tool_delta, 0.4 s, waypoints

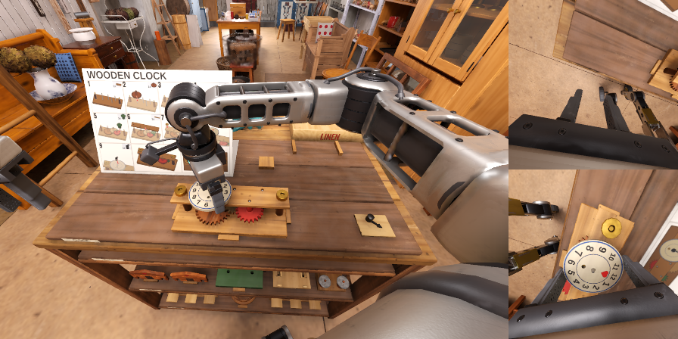R -103 356 285, 0 100 0, -51 0 86, 98. L -395 276 196, 0 100 0, 100 0 9, 40. Base. Head -23 45. Camera 466, 0 71 71, 100 0 0

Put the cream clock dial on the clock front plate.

R500500503500500500512 L500500500 B500500500 E501500
